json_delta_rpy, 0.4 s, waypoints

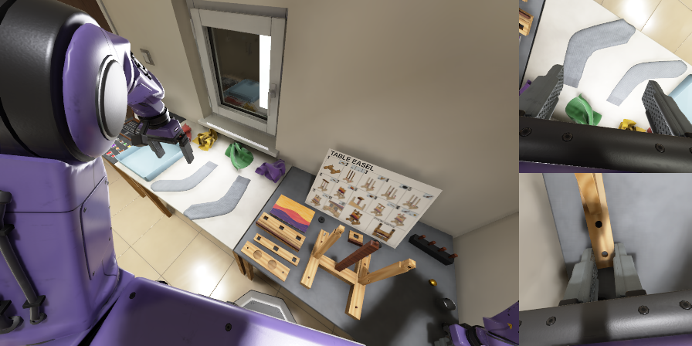R 185 -562 23, -21 3 -98, 28 96 -3, 23. L 447 369 405, 0 0 -100, 0 100 0, 94. Base. Camera 125 17 788, 63 15 -77, 23 -97 0

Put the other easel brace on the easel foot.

{"right": {"position": {"x": 62.2, "y": 28.8, "z": 41.8}, "rotation": {"roll": -3.7, "pitch": -10.9, "yaw": -5.8}, "grip": 0.00}, "left": {"position": {"x": -0.1, "y": 0.5, "z": -0.1}}}
